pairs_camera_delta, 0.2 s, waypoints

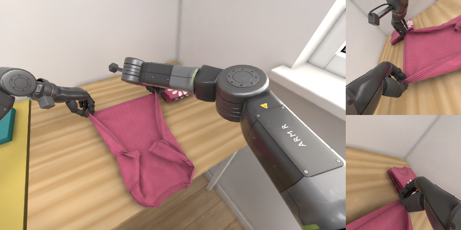R -86 -107 676, 3 56 83, 38 -77 51, 0, tips 15 46 122, 22 57 126, 4 55 124, -13 50 122, -27 52 109. L -326 -4 570, -3 68 73, -61 57 -55, 0, tips 18 -45 122, 22 -59 126, 4 -57 125, -12 -52 121, -27 -54 110. Base. Camera 479, 3 -68 -73

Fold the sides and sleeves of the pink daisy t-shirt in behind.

R: position x=-1 y=-7 z=+7 rotation rx=+1.4 ry=-0.2 rz=-1.1 thumb thumb_x=+2 thumb_y=+16 thumb_z=-8 index index_x=-1 index_y=-14 index_z=-5 middle middle_x=+1 middle_y=-6 middle_z=-3 ring ring_x=+0 ring_y=+0 ring_z=+0 little little_x=+0 little_y=+1 little_z=+0 | L: position x=-7 y=-6 z=+4 rotation rx=+0.1 ry=-0.6 rz=+0.0 thumb thumb_x=+1 thumb_y=-17 thumb_z=-8 index index_x=-2 index_y=+15 index_z=-6 middle middle_x=+0 middle_y=+6 middle_z=-3 ring ring_x=+0 ring_y=-1 ring_z=+0 little little_x=+0 little_y=+0 little_z=+0 | base forward=+0 left=+0 turn_left=+0.0
